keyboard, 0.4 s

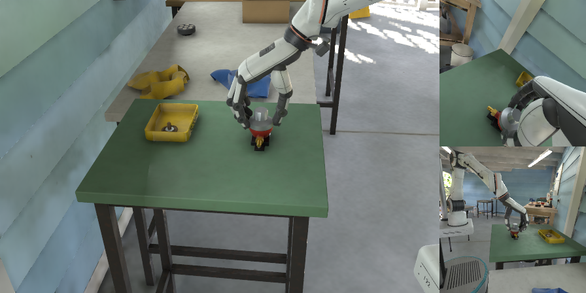R 78 540 955, 1 100 -2, -100 1 5, 49, tips 20 31 176, 31 102 178, 6 101 178, -18 96 173, -39 100 155. Camera 1458, -2 54 84, 100 4 0

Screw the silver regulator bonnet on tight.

> e25 x15
